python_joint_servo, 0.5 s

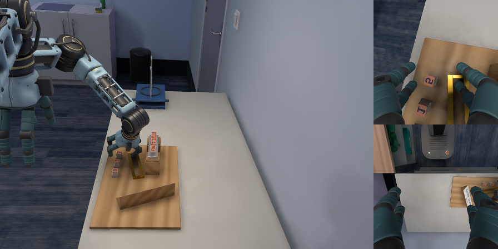R joints 116 26 -78 119 123 -98 8, 283 -32 402, 0 0 -100, 0 100 0, 112, tips 19 -66 131, 19 66 131, -19 66 131, -19 -66 131. L joints 76 58 -110 92 69 -88 -129, 398 419 45, -25 45 -85, 96 21 -17, 68, tips 19 42 131, 19 -42 131, -19 -42 131, -19 42 131. Torso joints 758. Camera 508 -535 746, 11 85 -52, 99 -8 8
right.servo_j([2.033, 0.459, -1.358, 2.084, 2.142, -1.709, 0.140])
right.gripper.move(0.112)
right.move_thumb(0.019, -0.066, 0.131)
right.move_index(0.019, 0.066, 0.131)
right.move_middle(-0.019, 0.066, 0.131)
right.move_ring(-0.019, -0.066, 0.131)
left.servo_j([1.335, 1.008, -1.926, 1.599, 1.202, -1.534, -2.248])
left.gripper.move(0.068)
left.move_thumb(0.019, 0.042, 0.131)
left.move_index(0.019, -0.042, 0.131)
left.move_middle(-0.019, -0.042, 0.131)
left.move_ring(-0.019, 0.042, 0.131)
torso.move(0.758)

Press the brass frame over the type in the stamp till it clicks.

left.servo_j([1.329, 1.135, -1.938, 1.623, 1.159, -1.482, -2.330])
left.move_thumb(0.019, 0.041, 0.131)
left.move_index(0.019, -0.041, 0.131)
